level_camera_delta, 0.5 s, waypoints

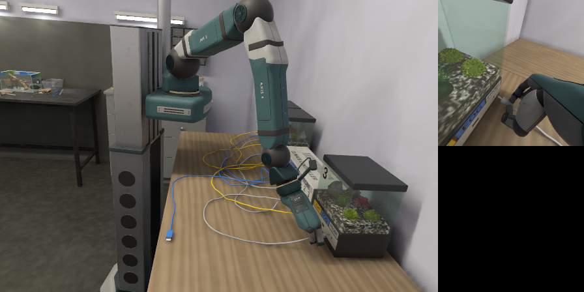R 284 463 600, 44 89 13, 10 9 -99, 0, tips 19 36 106, 19 55 109, 7 46 61. Base. Camera 491, 3 35 94, 100 -8 0

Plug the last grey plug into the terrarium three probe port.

R500500500t502511494i503489493m500500500
